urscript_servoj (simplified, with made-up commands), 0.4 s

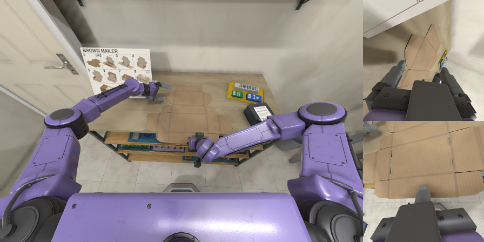R joints 90 37 57 136 -131 -86 141, 398 -67 894, 61 15 -78, 7 -99 -13, 0. L joints 78 31 80 55 -19 -44 24, 699 105 924, 35 -75 -56, 24 -51 83, 94. Torso joints 797. Base. Head 0 57. Camera 120 1 1499, 54 0 -84, 0 -100 0
right: servoj([1.5645, 0.6531, 1.0012, 2.3664, -2.2867, -1.5015, 2.4619])
right: rq_move(255)
left: servoj([1.3598, 0.5383, 1.3941, 0.9682, -0.3340, -0.7654, 0.4196])
left: rq_move(1)
set_torso([0.797])
set_base([0.000, 0.000, 0.0000])
set_head([-0.0003, 1.0014])

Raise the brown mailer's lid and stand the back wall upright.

right: servoj([1.5149, 0.6282, 0.9693, 2.3198, -2.3649, -1.4877, 2.4853])
right: rq_move(254)
left: servoj([1.3360, 0.5161, 1.4039, 0.9291, -0.3221, -0.7732, 0.3940])
set_base([0.000, 0.000, -0.0001])
set_head([0.0018, 0.9987])
